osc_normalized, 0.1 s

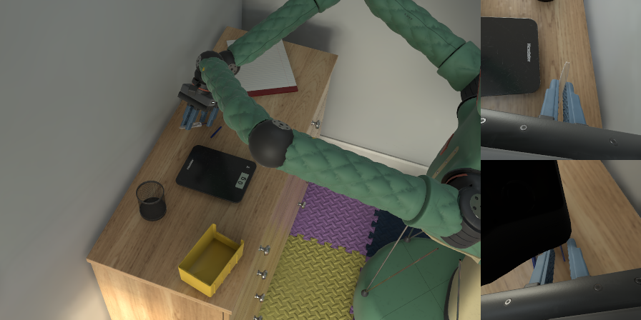R 912 5 23, 15 52 -84, 96 -29 0, 20. L 939 98 89, 16 60 -78, 97 -26 0, 8. Camera 344 1249 1569, 21 -58 -79, -93 -36 2

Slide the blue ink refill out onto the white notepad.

[0.000, 0.000, 0.000, 0.000, 0.000, 0.000, 0.63, 0.000, 0.000, 0.000, 0.000, 0.000, 0.000, 1.00]
